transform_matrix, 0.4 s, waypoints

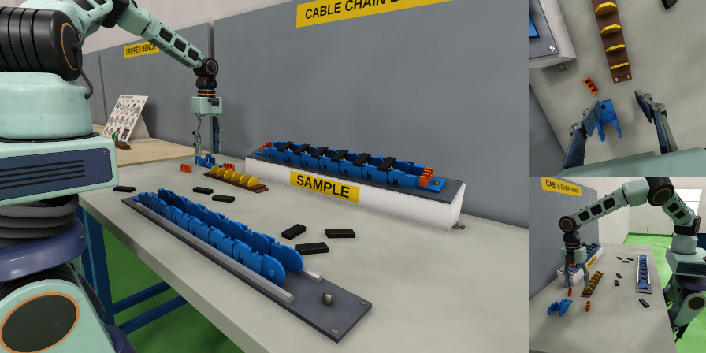R 559 290 91, 0 -1 -100, -100 -2 0, 76. Base. Camera -79 -625 282, 69 67 -26, 70 -71 2
matrix: 0.016 -1.000 -0.002 0.559 -1.000 -0.016 -0.013 0.290 0.013 0.002 -1.000 0.091; gripper: 0.076
base: 0.000 0.000 0.000

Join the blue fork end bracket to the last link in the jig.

matrix: 0.001 -1.000 -0.002 0.600 -1.000 -0.001 -0.008 0.368 0.008 0.002 -1.000 0.083
base: 0.000 0.001 0.000
